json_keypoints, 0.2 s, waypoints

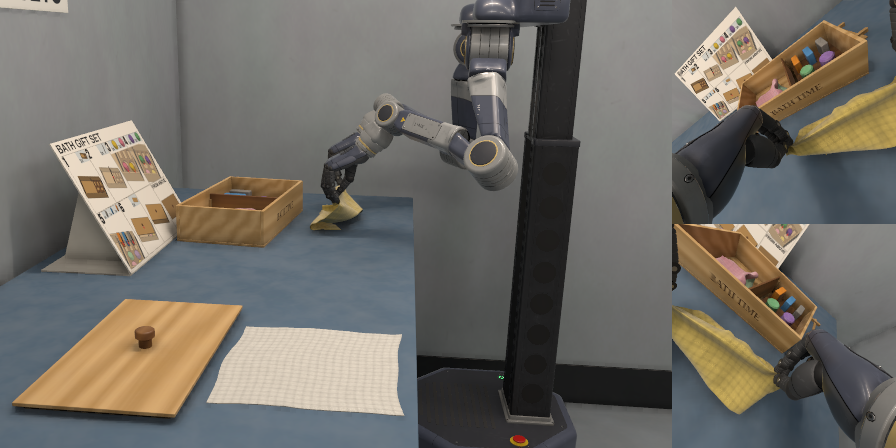R 434 -25 97, 7 5 -100, 99 8 7, 0, tips 15 35 124, 21 49 125, 7 46 125, -12 47 122, -28 49 110. L 420 182 98, 7 -4 -100, -100 -3 -7, 0, tips 15 -53 119, 22 -56 126, 4 -56 127, -13 -47 121, -27 -49 109. Base. Camera 268 1873 475, 9 -96 -26, -100 -10 2
{"right": {"points": [425.4, -31.6, 216.2, 423.7, -26.2, 95.9, 443.6, -24.6, 97.4], "thumb": [15.4, 34.9, 123.7], "index": [20.8, 48.7, 125.1], "middle": [7.4, 46.1, 124.9], "ring": [-12.2, 47.1, 121.8], "little": [-27.6, 49.1, 109.5]}, "left": {"points": [411.1, 186.9, 217.3, 410.0, 181.3, 97.0, 429.9, 181.8, 98.5], "thumb": [15.2, -53.2, 119.0], "index": [21.8, -56.0, 126.2], "middle": [3.6, -55.5, 126.5], "ring": [-12.6, -47.4, 121.4], "little": [-27.5, -49.3, 109.4]}, "base": [0.0, 0.0, 0.000]}

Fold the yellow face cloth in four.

{"right": {"points": [416.1, -35.2, 240.5, 418.8, -28.9, 120.3, 438.7, -28.2, 122.4], "thumb": [19.4, 67.3, 107.6], "index": [18.3, 29.4, 114.7], "middle": [4.7, 37.4, 119.9], "ring": [-12.2, 47.5, 121.7], "little": [-27.5, 49.0, 109.5]}, "left": {"points": [409.3, 188.8, 243.1, 412.6, 182.6, 122.9, 432.5, 182.9, 125.1], "thumb": [19.1, -71.3, 108.2], "index": [19.5, -34.7, 116.3], "middle": [4.2, -44.0, 120.0], "little": [-27.5, -49.2, 109.4]}, "base": [0.0, 0.1, 0.000]}
